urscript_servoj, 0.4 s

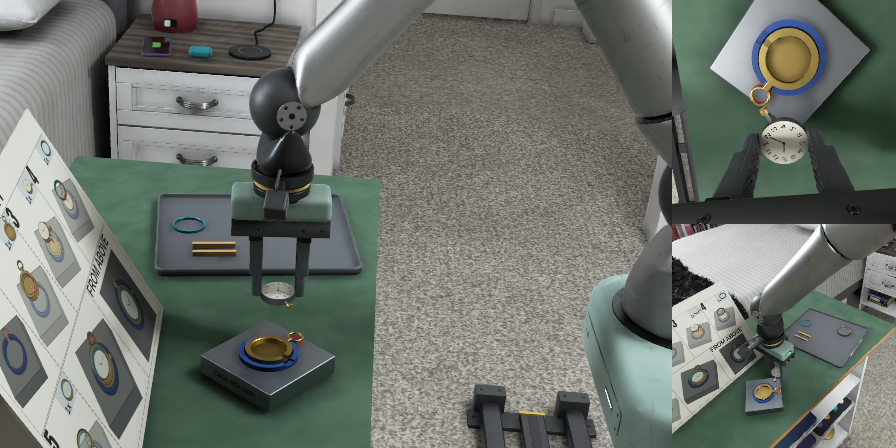R joints 17 30 23 110 -17 43 -79, 519 15 85, -1 0 -100, 99 10 -1, 39. Torso joints 445. Base. Camera 441 1099 708, 1 -90 -45, -100 -5 6
servoj([0.2950, 0.5261, 0.4098, 1.9224, -0.3011, 0.7583, -1.3844])
rq_move(165)
set_torso([0.445])
set_base([0.000, 0.000, 0.0000])

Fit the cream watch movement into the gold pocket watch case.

servoj([0.2244, 0.5803, 0.4846, 1.9029, -0.3858, 0.7516, -1.5346])
rq_move(179)
